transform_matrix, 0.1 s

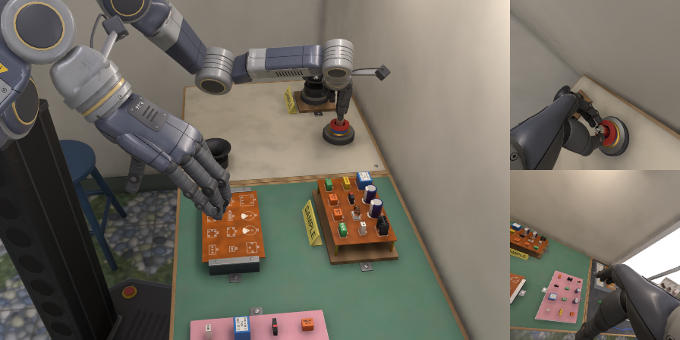R 357 -262 377, 0 0 -100, 100 0 0, 96, tips 15 -12 123, 21 106 124, 4 106 125, -13 107 122, -28 104 102. L 534 427 82, 1 0 -100, -1 -100 0, 17, tips 15 -31 124, 24 -62 125, 6 -63 125, -10 -40 65, -21 -40 59. Base. Camera 555 -682 777, -18 75 -63, 98 21 -2
right matrix: 0.000 1.000 -0.002 0.357 1.000 0.000 -0.001 -0.262 -0.001 -0.002 -1.000 0.377; gripper: 0.096; thumb: 0.015 -0.012 0.123; index: 0.021 0.106 0.124; middle: 0.004 0.106 0.125; ring: -0.013 0.107 0.122; little: -0.028 0.104 0.102
left matrix: 1.000 -0.013 0.006 0.534 -0.013 -1.000 0.001 0.427 0.006 -0.001 -1.000 0.082; gripper: 0.017; thumb: 0.015 -0.031 0.124; index: 0.024 -0.062 0.125; middle: 0.006 -0.063 0.125; ring: -0.010 -0.040 0.065; little: -0.021 -0.040 0.059
base: 0.000 0.000 0.000

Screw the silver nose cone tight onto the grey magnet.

right matrix: 0.000 1.000 -0.001 0.356 1.000 0.000 -0.001 -0.262 -0.001 -0.001 -1.000 0.377
left matrix: 1.000 -0.012 0.001 0.533 -0.012 -1.000 -0.006 0.426 0.001 0.006 -1.000 0.082; ring: -0.010 -0.040 0.066
